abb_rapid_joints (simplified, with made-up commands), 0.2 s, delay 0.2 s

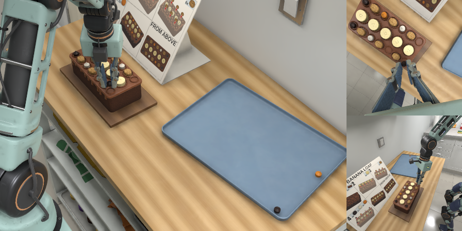R joints -24 25 17 111 -9 37 -5, 408 308 127, 9 11 -99, 78 -63 0, 15. Torso joints 402. Base. Camera -61 -625 1066, 41 56 -72, 81 -59 0
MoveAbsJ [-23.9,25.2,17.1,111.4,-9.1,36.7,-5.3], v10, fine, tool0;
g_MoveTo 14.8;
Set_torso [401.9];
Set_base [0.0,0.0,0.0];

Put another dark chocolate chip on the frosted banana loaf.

MoveAbsJ [-24.2,26.1,16.8,111.6,-9.4,35.5,-5.1], v40, fine, tool0;
g_MoveTo 12.0;
Set_base [0.0,-0.1,0.0];
